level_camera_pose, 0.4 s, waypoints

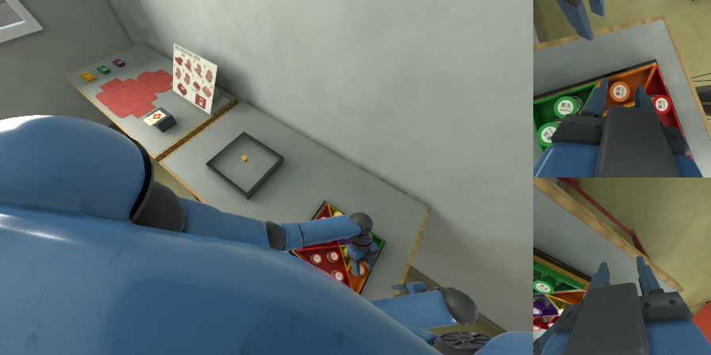R 498 794 -61, 0 100 0, 17 0 -99, 50. L 373 775 31, 24 77 -59, -92 0 -39, 50. Base. Camera 850, 0 87 49, 100 0 0
R624698235500600500517500401050 L593694258524577441408500461050 B500500500

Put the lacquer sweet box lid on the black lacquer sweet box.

L574686280543582463435500424053
